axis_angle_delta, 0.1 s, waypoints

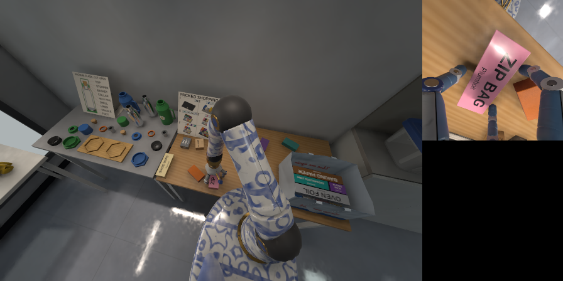R 313 238 33, 0 1 -100, -12 99 1, 104, tips 0 -60 147, 52 30 147, -52 30 147. Base. Camera 9 170 848, 55 14 -83, 26 -97 0

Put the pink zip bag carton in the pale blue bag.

position: -0.1 -0.4 -0.4; rotation: 0.85 -0.50 -0.15 0.2; gripper: 10.5; thumb: 0.0 0.0 0.0; index: 0.0 0.0 0.0; middle: 0.0 0.0 0.1
base: 0.0 0.0 0.0
